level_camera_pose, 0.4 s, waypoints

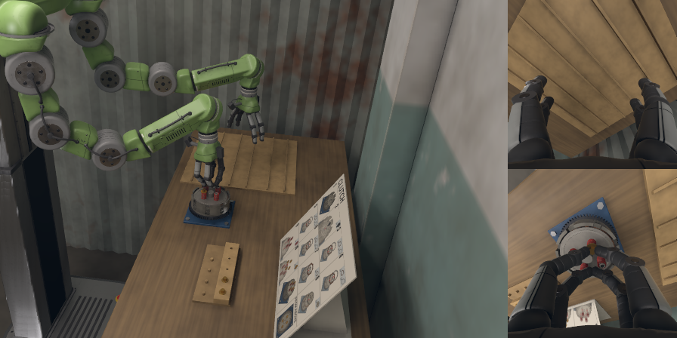R -72 874 1363, 8 100 -5, 53 0 85, 5, tips 17 -10 146, 18 11 146, -18 5 145, -18 -5 145. L 35 854 1700, 0 100 0, -64 0 77, 126, tips 18 76 146, 18 -76 146, -18 -71 147, -18 72 147. Base. Camera 975, 4 51 86, 100 -8 0
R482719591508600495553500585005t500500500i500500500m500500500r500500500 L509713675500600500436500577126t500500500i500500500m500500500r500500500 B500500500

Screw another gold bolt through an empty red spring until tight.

R482719590507600493563501577000t501520489i500470483m500474484r500525485 Li500499499
